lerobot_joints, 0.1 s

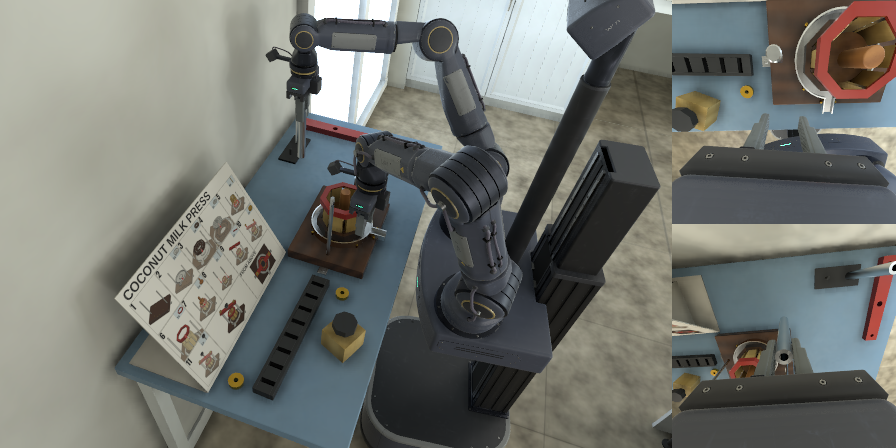R joints -1 34 13 60 -27 91 21, 556 -222 272, 0 -1 -100, -13 -99 1, 22. L joints -16 22 25 113 -27 64 43, 337 41 172, 0 0 -100, -24 -97 0, 41. Torso joints 476. Base. Camera 303 865 1005, 9 -69 -72, -98 -19 7
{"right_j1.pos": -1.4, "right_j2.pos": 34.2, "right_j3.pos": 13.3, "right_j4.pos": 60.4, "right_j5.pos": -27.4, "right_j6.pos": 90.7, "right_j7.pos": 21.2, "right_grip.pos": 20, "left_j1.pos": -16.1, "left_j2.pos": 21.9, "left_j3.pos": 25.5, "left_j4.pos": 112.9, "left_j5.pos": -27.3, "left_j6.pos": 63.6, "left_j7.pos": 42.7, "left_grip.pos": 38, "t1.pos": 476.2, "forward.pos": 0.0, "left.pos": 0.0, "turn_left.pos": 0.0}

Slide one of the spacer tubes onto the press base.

{"right_j1.pos": -8.0, "right_j2.pos": 31.9, "right_j3.pos": 14.3, "right_j4.pos": 62.6, "right_j5.pos": -26.4, "right_j6.pos": 93.5, "right_j7.pos": 28.3, "right_grip.pos": 0, "left_j1.pos": -7.5, "left_j2.pos": 14.8, "left_j3.pos": 23.8, "left_j4.pos": 119.3, "left_j5.pos": -26.4, "left_j6.pos": 60.9, "left_j7.pos": 30.2, "left_grip.pos": 38, "t1.pos": 476.2, "forward.pos": 0.0, "left.pos": -0.2, "turn_left.pos": 0.0}
